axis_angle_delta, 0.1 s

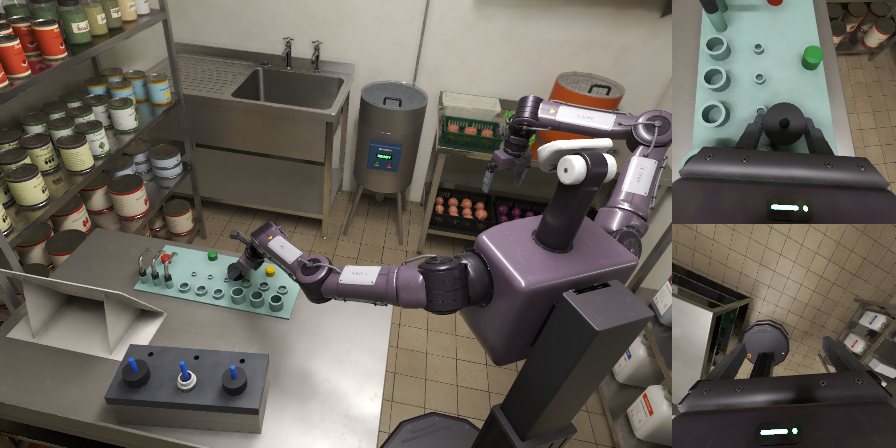R 484 -241 354, 0 0 -100, 0 -100 0, 110. L 649 594 35, 35 45 -82, 79 -62 0, 55. Base. Camera -438 667 1109, 72 -28 -63, -31 -95 6

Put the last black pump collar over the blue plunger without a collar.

right position: 0.0 0.0 0.0; rotation: 0.80 -0.60 0.01 0.1
left position: 0.0 -0.1 0.3; gripper: 5.0
base: 0.0 0.0 0.0
